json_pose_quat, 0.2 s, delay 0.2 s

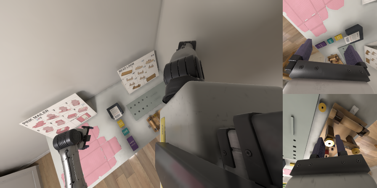R -118 -325 112, 0 0 -100, -97 24 0, 33. L 497 4 328, 0 0 -100, 0 -100 0, 94. Base. Head -86 69. Camera 164 -56 975, 2 -36 -93, -100 -7 0
{"right": {"position": [-0.118, -0.325, 0.112], "rotation": [0.002, -0.617, 0.787, 0.001], "gripper": 0.033}, "left": {"position": [0.497, 0.004, 0.328], "rotation": [0.000, -1.000, 0.000, 0.000], "gripper": 0.094}, "base": [0.000, 0.000, 0.000], "head": [-1.502, 1.200]}

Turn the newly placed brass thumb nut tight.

{"right": {"position": [-0.117, -0.325, 0.112], "rotation": [0.002, -0.916, 0.402, 0.001]}}
